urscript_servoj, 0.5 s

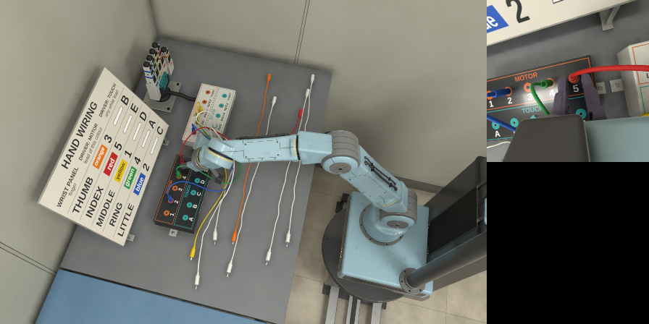R joints -2 34 8 71 -29 41 10, 764 64 65, 65 -3 -76, -4 -100 0, 19. Torso joints 237. Base. Camera 468 594 1296, 9 -43 -90, -97 -23 1
servoj([-0.0422, 0.6017, 0.1324, 1.2445, -0.5014, 0.7174, 0.1761])
rq_move(186)
set_torso([0.237])
set_base([0.000, 0.000, 0.0000])

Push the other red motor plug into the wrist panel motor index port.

servoj([-0.0215, 0.4985, 0.1761, 1.1677, -0.5686, 1.0884, -0.1615])
